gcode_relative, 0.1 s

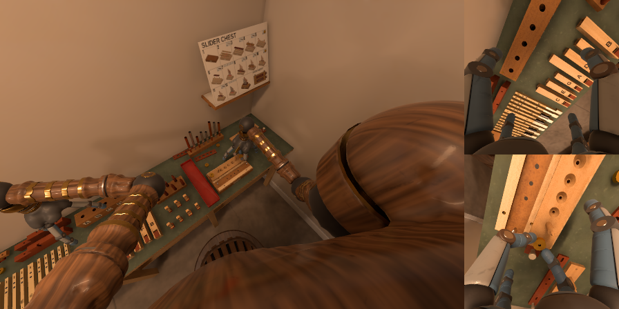R 599 -329 844, 1 7 -100, 99 -15 0, 27, tips 0 -28 179, 115 0 177, -4 18 175, -115 0 177. L 536 541 980, 0 0 -100, 0 -100 0, 195, tips 0 110 179, 110 0 179, 0 -110 179, -110 0 179. Base. Head -25 56. Camera 101 -31 1715, 50 -24 -83, -42 -91 0

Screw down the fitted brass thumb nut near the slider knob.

T1 G91 G1 X-2.0 Y0.5 Z3.4 A0.0 B0.0 C1.3 S24.9
T1 M100 (thumb) 0.0 0.9 -0.4
